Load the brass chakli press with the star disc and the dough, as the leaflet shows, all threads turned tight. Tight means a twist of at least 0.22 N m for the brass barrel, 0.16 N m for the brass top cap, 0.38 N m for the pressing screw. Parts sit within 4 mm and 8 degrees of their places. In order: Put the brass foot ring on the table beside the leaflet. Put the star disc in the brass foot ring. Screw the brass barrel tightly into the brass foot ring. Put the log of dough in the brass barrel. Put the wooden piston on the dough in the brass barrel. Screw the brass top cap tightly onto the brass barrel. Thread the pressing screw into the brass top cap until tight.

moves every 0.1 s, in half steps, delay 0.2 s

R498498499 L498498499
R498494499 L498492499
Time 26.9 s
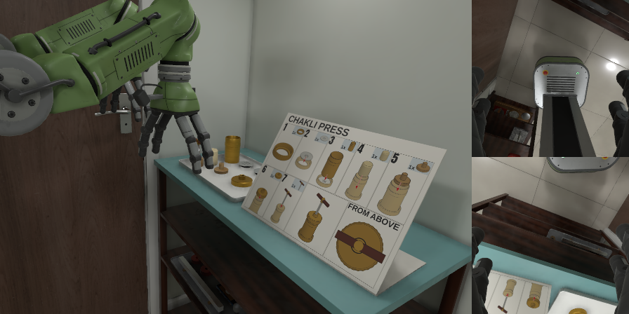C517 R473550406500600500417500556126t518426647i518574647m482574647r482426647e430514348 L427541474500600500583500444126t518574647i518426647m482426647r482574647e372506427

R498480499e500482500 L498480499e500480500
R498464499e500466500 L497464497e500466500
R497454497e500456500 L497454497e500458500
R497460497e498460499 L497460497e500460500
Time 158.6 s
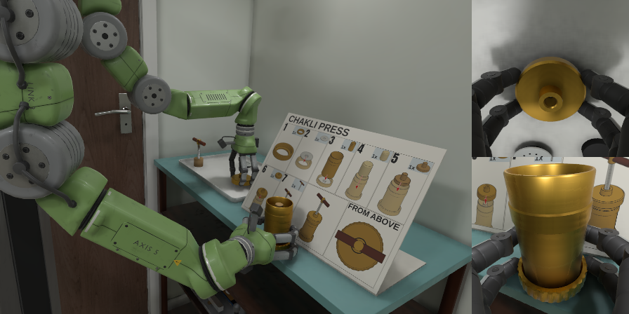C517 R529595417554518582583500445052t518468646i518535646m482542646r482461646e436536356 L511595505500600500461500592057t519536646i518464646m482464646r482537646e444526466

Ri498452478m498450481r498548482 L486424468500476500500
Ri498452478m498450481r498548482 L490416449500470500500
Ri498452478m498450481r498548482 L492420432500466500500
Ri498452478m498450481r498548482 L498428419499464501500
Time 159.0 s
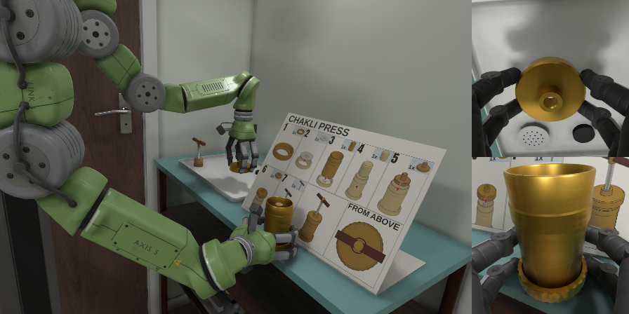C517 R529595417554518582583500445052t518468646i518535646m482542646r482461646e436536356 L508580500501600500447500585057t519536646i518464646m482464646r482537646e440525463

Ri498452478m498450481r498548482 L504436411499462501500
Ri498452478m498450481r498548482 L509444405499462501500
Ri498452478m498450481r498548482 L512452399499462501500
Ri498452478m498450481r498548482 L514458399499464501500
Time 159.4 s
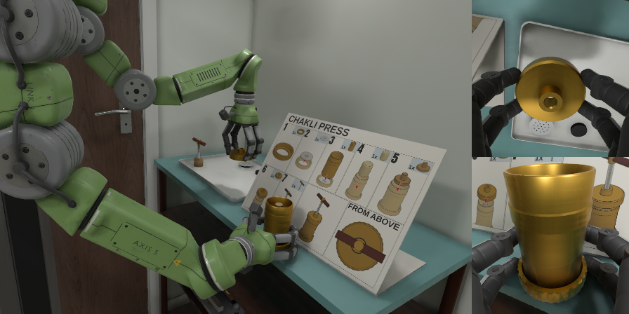C517 R529595416554518582584500445052t518468646i518535646m482542646r482461646e436536356 L509567482500600501427500568056t519536646i518464646m482464646r482537646e438523458

Ri498452478m498450481r498548482 L516464397497464500500e509488484
Ri498452478m498450481r498548482e504498501 L519468395499462499500e512478484
Ri498452478m498450481r498548482e503500500 L520474393500462500500e516472482
Ri498452478m498450481r498548482 L523480393499464501500e525480479
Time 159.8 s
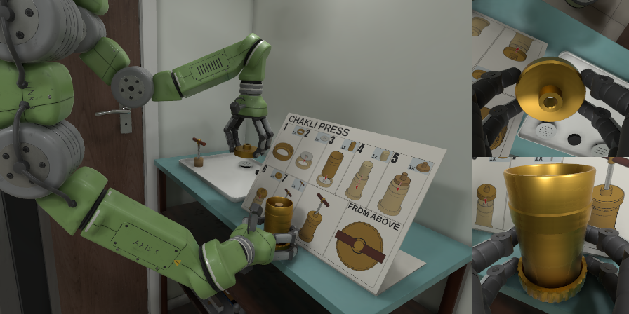C517 R529595416554518582583500445052t518468646i518535646m482542646r482461646e436535356 L513559461500600501411500546056t519536646i518464646m482464646r482537646e439520455

Ri498452478m498450481r498548482 L524486394497464500500e532484478
Ri498452478m498450481r498548482 L527492394499464499500e536492473
Ri498452479m498450481r498548482 L531500395499464499500e541498470
Ri498452479m498450481r498548482 L534510398499464499500
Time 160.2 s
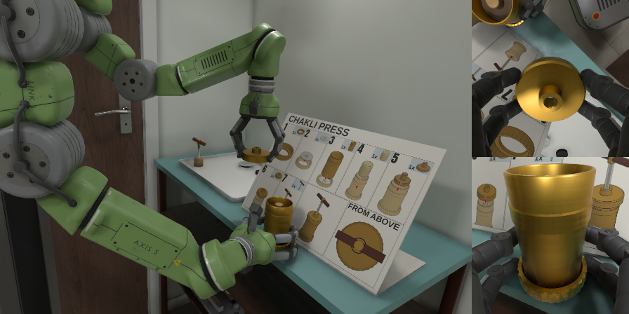C517 R529595416554518582583500445052t518468646i518535646m482542646r482461646e436535356 L518556439500600501402500521056t519536646i518464646m482464646r482537646e446516450

Ri498452479m498450481r498548482 L537522407499464499500
Ri498452478m498450481r498548482 L537532425499468499500
Ri498452479m498450481r498548482 L532540451499476499500
Ri498452479m498450481r498548482 L523538475499484499500
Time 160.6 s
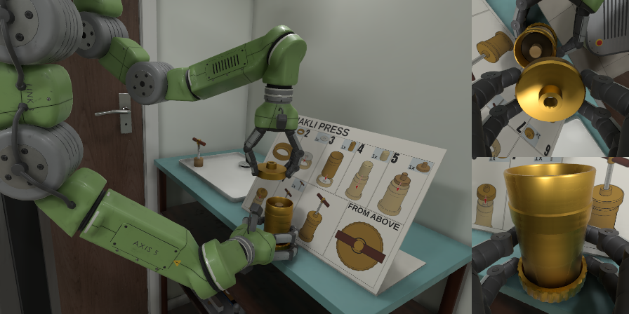C517 R529595416554518582583500445052t518468646i518535646m482542646r482461646e435536356 L526561420499600501400499496056t519536646i518464646m482464646r482537646e456518443

Ri498452479m498450481r498548482 L512532492497490497500
Ri498452479m498450481r498548482 L504522498
Rt501532490i498452479m498450481r498548482
Ri498452479m498450481r498548482
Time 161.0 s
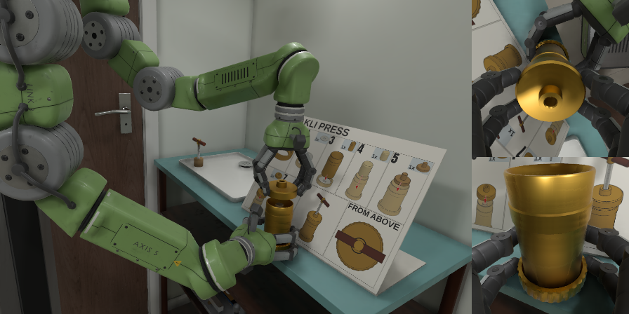C517 R529595416554518582583500445052t518468646i518535646m482542646r482461646e435536356 L530568416500600500401500487056t519536646i518464646m482464646r482537646e458521441

Ri498452478m498450481r498548482
Rt500532489i498452479m498450481r498548482
Ri498452479m498450481r498548482
Ri498452479m498450481r498548482 L499498501
Ri498452479m498450481r498548482 L499500504
Ri498452479m498450481r498548482
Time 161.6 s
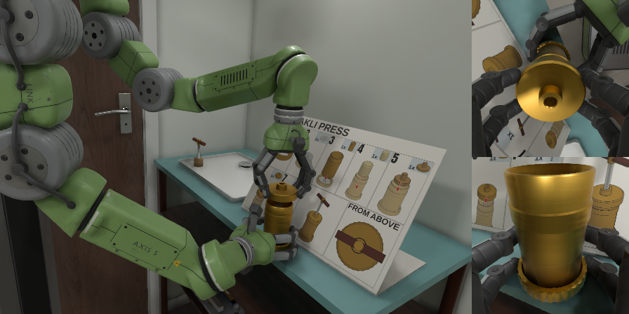C517 R529595416554518582584500445052t519467646i518535646m482542646r482460646e435536356 L530568416500600500401500488056t519536646i518464646m482464646r482537646e458521441

Ri498452479m498450481r498548482
Ri498452479m498450481r498548482
Ri498452479m498450481r498548482
Ri498452479m498450481r498548482
Ri498452479m498450481r498548482 L497510500
Ri498452479m498450481r498548482 L496520499
Ri498452479m498450481r498548482 L496520499
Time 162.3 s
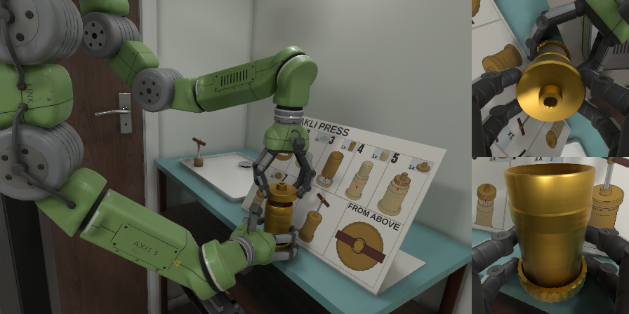C517 R529595416554518582583500445052t519467646i518535646m482542646r482460646e435536356 L530569417500600500401500488056t519536646i518464646m482464646r482537646e458521442

Ri498452479m498450481r498548482 L500512500
Ri498452479m498450481r498548482 L499512499
Ri498452479m498450481r498548482 L497510500
Ri498452479m498450481r498548482
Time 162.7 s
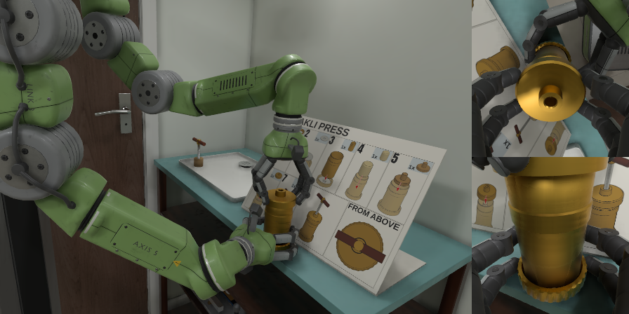C517 R529595416554518582583500445052t519467646i518535646m482542646r482460646e435536356 L530573416500600500401500488056t519536646i518464646m482464646r482537646e457522442

Ri498452479m498450481r498548482 L497500500
Ri498452479m498450481r498548482
Ri498452479m498450481r498548482 L497500500
Ri498452479m498450481r498548482 L497500500500508500500
Ri498452479m498450481r498548482 L497500500500548500500
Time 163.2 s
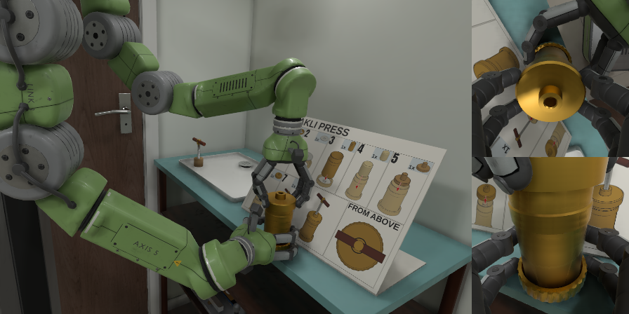C517 R529595416554518582583500445052t519468646i518535646m482542646r482460646e435536356 L530574416500600500401500488056t519536646i518464646m482464646r482537646e457522442

Ri498452479m498450481r498548482 L497500500500592500500
Ri498452479m498450481r498548482 L499500499500614500500
Ri498452479m498450481r498548482 L499500499501616499500
Ri498452479m498450481r498548482 L499500499501618499500
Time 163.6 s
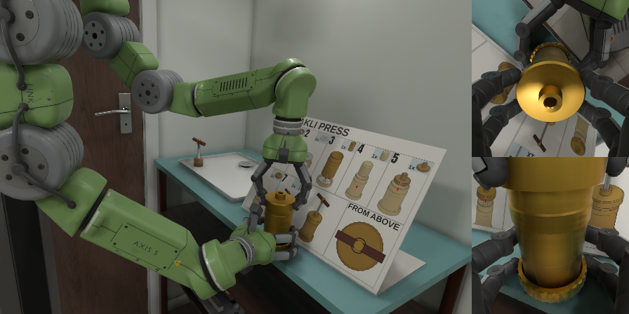C517 R529595416554518582583500445052t519468646i518535646m482542646r482460646e435536356 L529574416500600500409500541056t519536646i518464646m482464646r482537646e457521442

Ri498452479m498450481r498548482 L497500500500618500500
Ri498452479m498450481r498548482 L499500499500618500500
Ri498452479m498450481r498548482 L499500499500618500500
Ri498452479m498450481r498548482 L497500500500618500500
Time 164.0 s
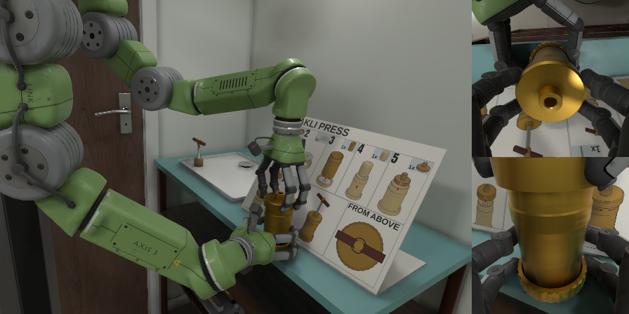C517 R529595416554518582583500445052t519468646i518535646m482542646r482460646e435536356 L529574416500600500471500596056t519536646i518464646m482464646r482537646e457520442

Ri498452479m499450481r498548482 L497500500499616499500
Ri499452479m499450481r499548482 L499500499499616499500
Ri499452479m499450481r499548482 L499498499501618499500
Ri499452479m499450481r499548482 L499498499501618499500
